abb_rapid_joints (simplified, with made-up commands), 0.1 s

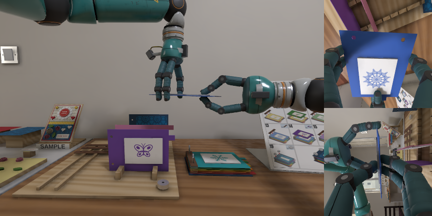R joints 90 5 -12 39 108 -75 100, 586 203 215, -22 98 0, 0 0 -100, 0, tips 0 -7 146, 12 9 146, -12 9 147. L joints 118 74 -77 85 -78 97 46, 567 297 218, 3 2 -100, 99 15 3, 109, tips 0 63 146, 12 -63 148, -12 -63 147. Torso joints 400. Base. Head 36 4. Camera 173 53 213, 81 58 -8, 58 -81 0
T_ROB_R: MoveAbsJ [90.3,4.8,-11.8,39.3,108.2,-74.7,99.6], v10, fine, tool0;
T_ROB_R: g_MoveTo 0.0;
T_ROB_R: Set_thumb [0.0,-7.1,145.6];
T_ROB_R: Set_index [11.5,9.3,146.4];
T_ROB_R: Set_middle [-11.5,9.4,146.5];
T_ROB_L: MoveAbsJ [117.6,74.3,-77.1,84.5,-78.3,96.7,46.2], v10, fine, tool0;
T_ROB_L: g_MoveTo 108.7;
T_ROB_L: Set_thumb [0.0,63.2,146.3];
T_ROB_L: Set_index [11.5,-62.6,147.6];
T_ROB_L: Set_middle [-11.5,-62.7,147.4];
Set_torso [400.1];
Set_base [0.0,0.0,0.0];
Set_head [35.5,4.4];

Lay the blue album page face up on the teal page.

T_ROB_R: g_MoveTo 2.7;
T_ROB_R: Set_thumb [0.0,-9.2,145.8];
T_ROB_R: Set_index [11.5,11.5,146.6];
T_ROB_R: Set_middle [-11.5,12.1,146.7];
T_ROB_L: MoveAbsJ [117.6,74.2,-77.1,84.5,-78.3,96.7,46.2], v10, fine, tool0;
T_ROB_L: g_MoveTo 94.1;
T_ROB_L: Set_thumb [0.0,32.1,146.7];
T_ROB_L: Set_index [11.5,-39.4,149.7];
T_ROB_L: Set_middle [-11.5,-39.3,149.4];
Set_base [0.0,-0.2,0.0];
